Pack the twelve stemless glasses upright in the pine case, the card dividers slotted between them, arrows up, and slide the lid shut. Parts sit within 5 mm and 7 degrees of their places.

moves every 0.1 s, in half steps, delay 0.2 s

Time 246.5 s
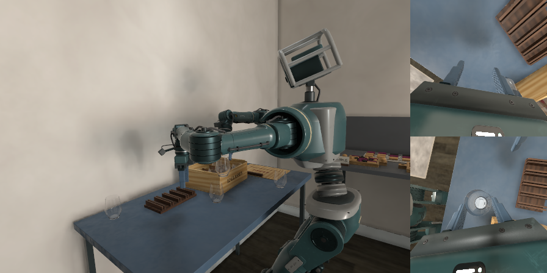C509 R518566510489588453403500524057e583525582 L477582474500600500511500599064e500528402

R485500601501464502500
R487504597501466502500
R489512576500474500500
R493518550500482500500
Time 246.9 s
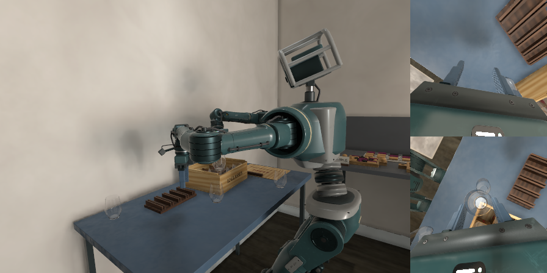C509 R515565532501588452400500498057e584527584 L477582474500600500511500599064e500528402

R496518525503490500500
R499514508
R499508498
R499504498
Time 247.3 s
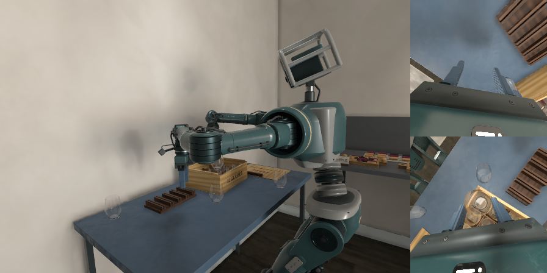C509 R513568544509587452401500483057e583528582 L477582474500600499511500599064e500528402

hold
hold
hold
R500520500
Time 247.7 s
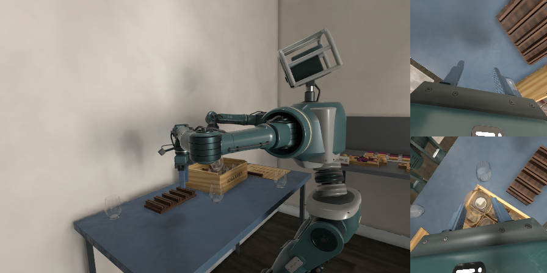C509 R513570544508588453401500483057e582529582 L477582474500600499511500599064e500528402

R499544498
R500560500
R499562498
R501554494
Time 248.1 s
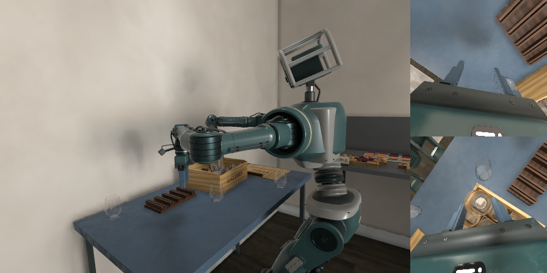C509 R513576544509588453401500483057e583531582 L477582474500600499511500599064e500528402

R501542492
R501532494
R500528497
R501528502
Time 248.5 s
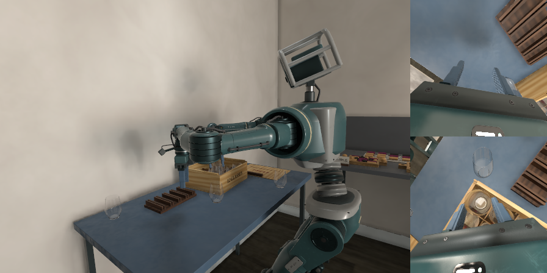C509 R513586543509588453401501483057e583537581 L477582474500600499511500599064e500528402

R500530503
R500530503
R500526500
R500522500
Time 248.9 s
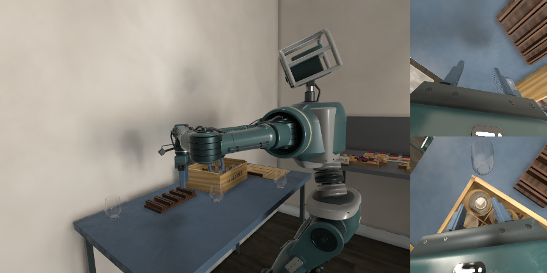C509 R513593543509588453401500483057e583540581 L477582474500600499511500599064e500528402

R500516500
R500510500
R500508500
hold
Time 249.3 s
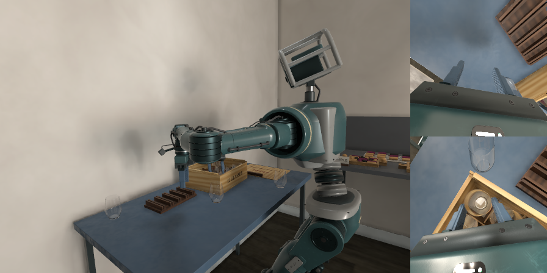C509 R513597543509588453401500483057e583543580 L477582474500600499511500599064e500528402

hold
R500502500500500500510
R500502500500500500507
hold
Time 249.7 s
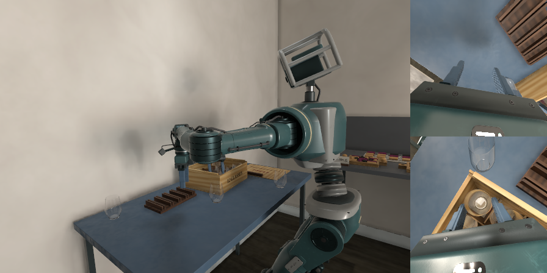C509 R513598543508588453401500483057e583543580 L477582474500600500511500599064e500528402

hold
R500498500
hold
R500492500
R500474500
R501452502
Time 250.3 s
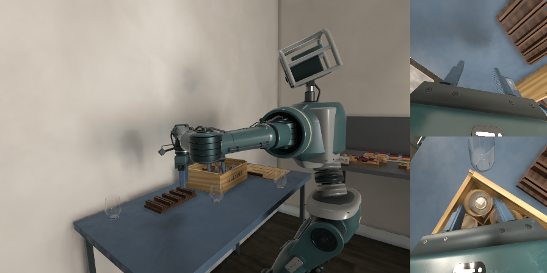C509 R513598543508588453401500483064e583543580 L477582474500600499511500599064e500528402

R506424501
R517406500500500500512 L501500502500500500512
R544410502 L512502513502504503500
R571428505e556464555 L526504528503512508500
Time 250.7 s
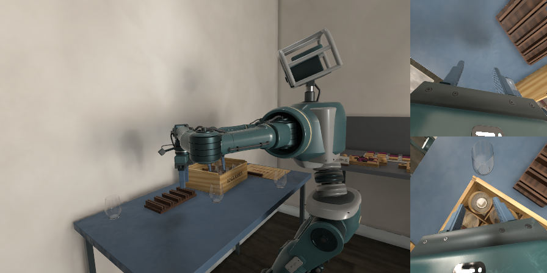C509 R514591543508588453401500483064e583538582 L477582474500600500511500599064e500528402

R593460508 L542504546504520512500
R606488509 L555506561506524515500
R612510507 L564508570508526517500
R612520507 L565508571508528517500
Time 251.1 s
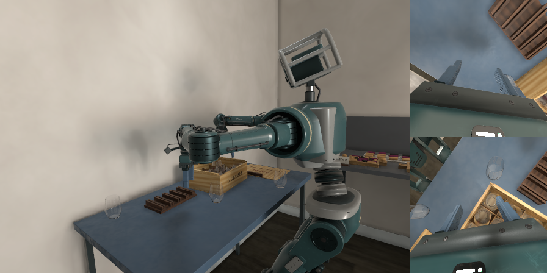C509 R528573544508588453401500483076e595531593 L482583479495600502519499598076e498528404

R613524508 L566508573509530518500
R612524509 L566510573509530518500e476502568
R612524509 L565512571508528517500
R612524507 L561516569508526517500
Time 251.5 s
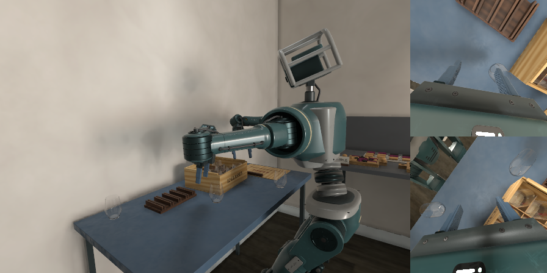C509 R552576546508588453401500483076e615534603 L496585495483598510540497592076e493530415

R612524507 L549522553505522514500
R610524508 L532524533503514508500
R608528507499500498500 L514520515502506503500
R603530508 L504516505501502502500
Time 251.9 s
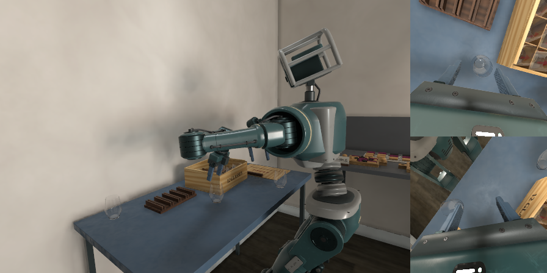C509 R576581548508588453401500484076e639536607 L509588509474595519557499582076e489533431

R579532506 L500508500
R552532503 L500504500
R526526501
R508518501
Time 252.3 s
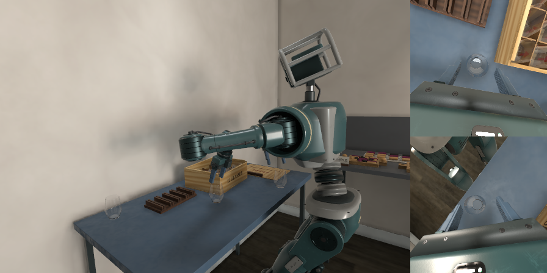C509 R597587549508587452401500484076e662536604 L511591511473594520559499581076e489535434

R501508502
hold
hold
hold
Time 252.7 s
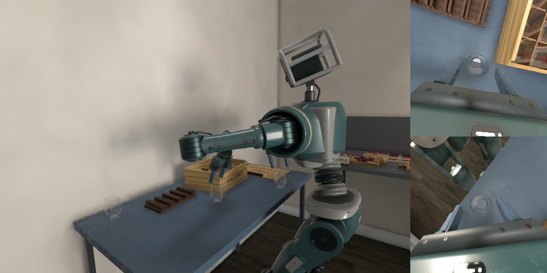C509 R600591549508587452401500484076e666536603 L511592511473594520559499581076e489535434

hold
L500508500
L500518500
L500528500
L500530500
L502524499
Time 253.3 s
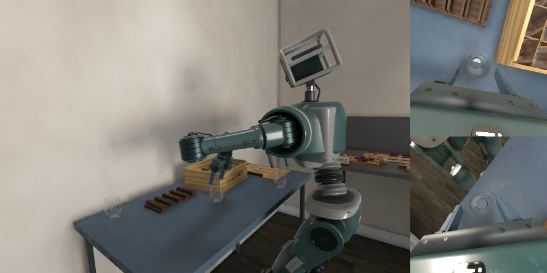C509 R600591549508587452401500484076e665536603 L511594511473594520559499581076e489536434

L500516500
L500508500
hold
hold
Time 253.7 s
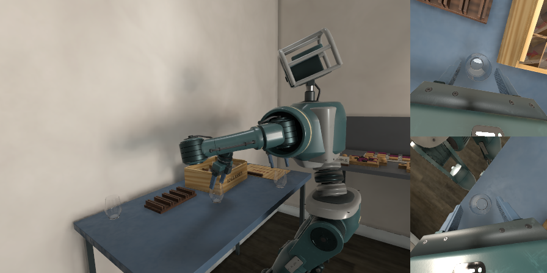C509 R600591549508587452401500484076e665536603 L511599511473594520559499581076e489538434

L500500500500500500477
hold
hold
hold
hold
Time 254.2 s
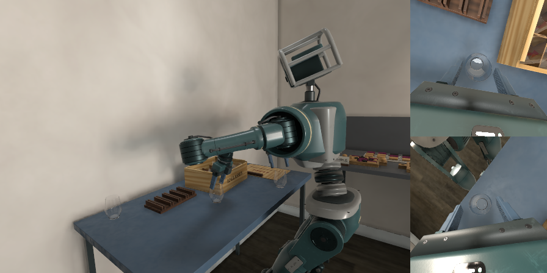C509 R600591549508587452401500484076e665536603 L511599511473594520559499581067e489538434

hold
L500496500500500500492
L500480500
L498458501
L498434504
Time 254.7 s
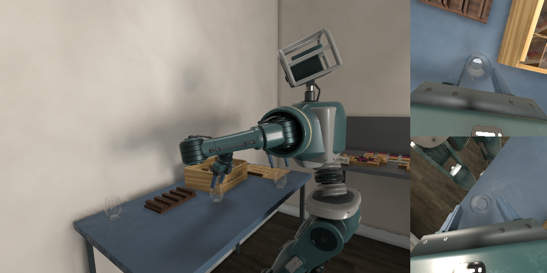C509 R600591549508587452401500484076e665536603 L511598511473594520559499581058e489538434

L500416507
L498404517502500499500
L496402528
Re500500500 L491410544502500499500e497454537
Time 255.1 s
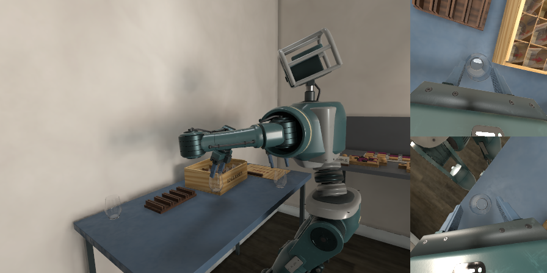C509 R600591549508587452401500484076e665536603 L511583512473594521559499581058e489532434

L487424560503500498500e500460550
L482442576503500498500e501470559
R500502500 L478462588503500498500
L476484595506500498500
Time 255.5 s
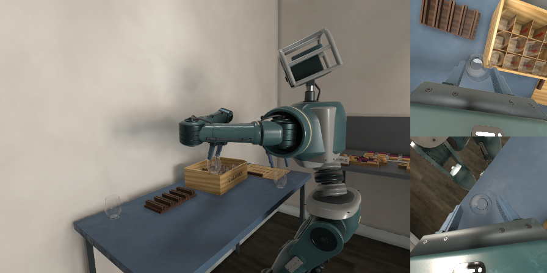C509 R600591549508587452401500484076e665536603 L509567520475594522559497581058e488523442

L474496599506500498500
L475504601506500498500
L475506601506500498500
L477508599506500498500
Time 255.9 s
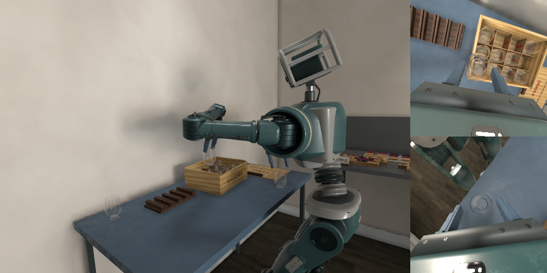C509 R600591549508587452401500484076e665536603 L504562541477594524559494581058e490521458

L476508598506500498500
L474512596506500498500
L476516592506500498500
L482522570
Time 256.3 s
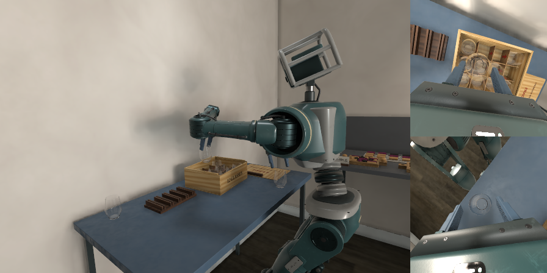C509 R600591549508587452401500484076e665536603 L498563565479594528559489580058e495522474

L488524544503500500500
L491522522
L496516508
hold
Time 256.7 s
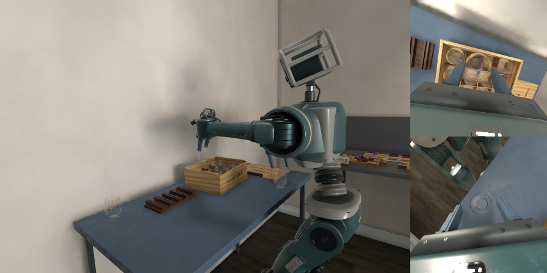C509 R600591549508587452401500484076e665536603 L495568578480593530558487580058e502525486

L502504499
hold
hold
hold
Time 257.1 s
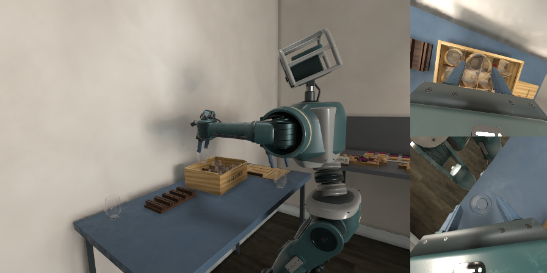C509 R600591549508587452401500484076e665536603 L495569578480593530559487580058e502526487

R500510500 L500520500
R500520500 L502544499e498516497
R499528498 L502562499e498522497
R499530498e493506500 L500562500
R500526500e496500501 L497554502
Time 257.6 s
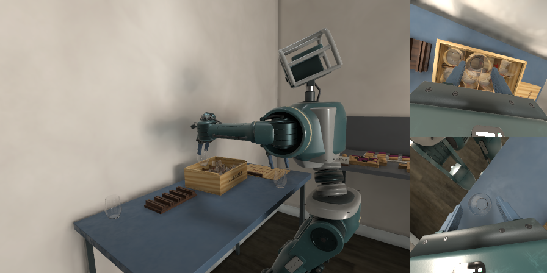C509 R600593549508587452401500484076e665537603 L495574578480593530559487580058e502528487

R500518500500500500477 L494540505
R500510500 L497530502
L498518501
L500514497
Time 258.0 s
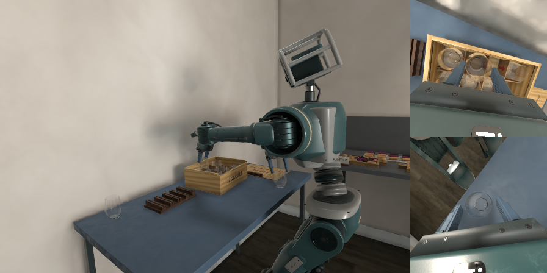C509 R600599549508587452401500484071e664538603 L494586579480593530558487580058e502533487

L499514496
L498514497
R500500500500500500493 L500516500
R500500500500500500504 L502520503494500505500
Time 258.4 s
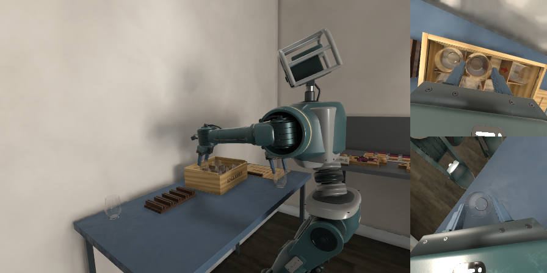C509 R600599549508587452401501484058e664538603 L494590578480593530559487580058e502535487

L506526505487500510500
L508526507486500511500
L505522504489500508500
L502516503494500505500
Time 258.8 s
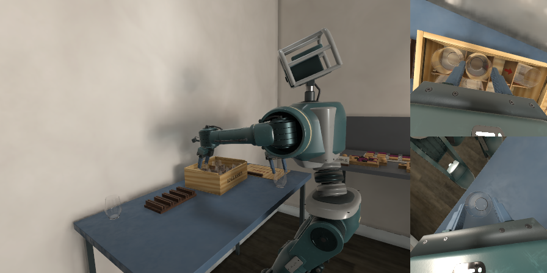C509 R600599549508587452401501484057e664538603 L494594579477594526559492580058e505536490

L501510502
L500504500
hold
hold
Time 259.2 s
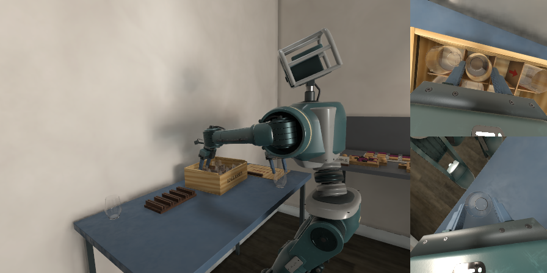C509 R600599549508587452401500484057e664538603 L495598580473594520559500581058e508537494

R500480500 L500504500500500500510
R498454501 L500504500500500500506
R494428505500502500500 L500502500
R486408508500504500500 L498492501
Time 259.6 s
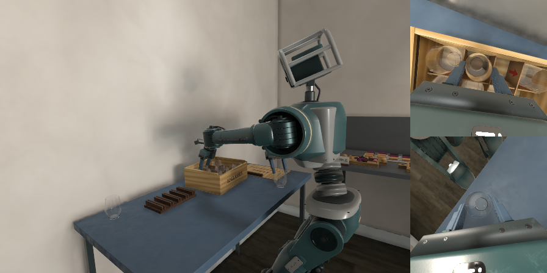C509 R600597549508587452401500484057e664538603 L495598580473594521559499581058e508537494

R475402516500508503500 L500474500
R460408527500512503500 L499454498
R443424540500520503500 L492432493500498500500
R425442550501524504500e464484512 L484418485500496500512
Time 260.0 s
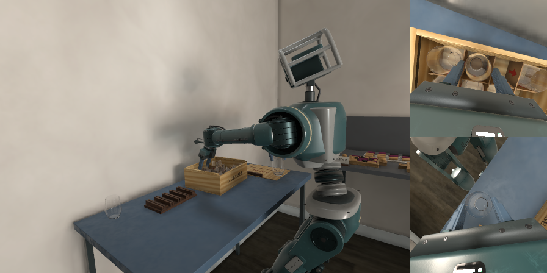C509 R597579551506588452401500487057e664533603 L495596580473594521559499581064e508536493

R416462558501528504500e461486511 L461428461500492503500
R411480561501530504500e456490511 L440448440502486506500
R409492565502530506500 L426474428502484506500
R407494566502530506500 L421492424500482507500
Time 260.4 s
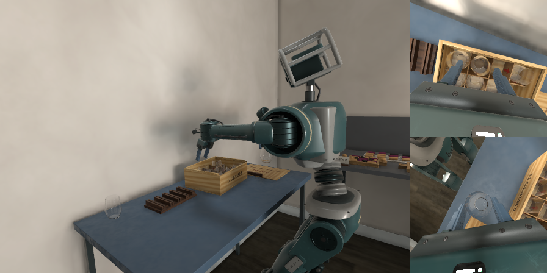C509 R584567560497588452400497501057e656529606 L492582577472594520558500582070e504528489

R407494566502532506500 L420500422500482507500e466496433
R407494566502532506500 L419508421500482507500e469496431
R409496565504532505500 L420510422502482506500
R410498567504532505500 L422510421502482506500
